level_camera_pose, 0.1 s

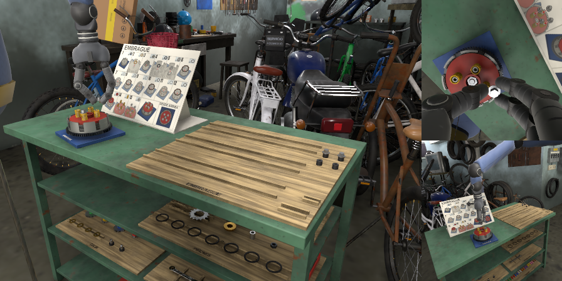R -372 273 1068, 3 100 0, 97 -3 26, 9, tips 0 -16 176, 15 15 178, -15 15 178. Base. Camera 403, 0 37 93, 100 0 0
R407568517503600500597497526009t500500500i500500500m500500500 B500500500

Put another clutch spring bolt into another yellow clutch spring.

R399570520503600501597497526000t500506497i500495498m500496498
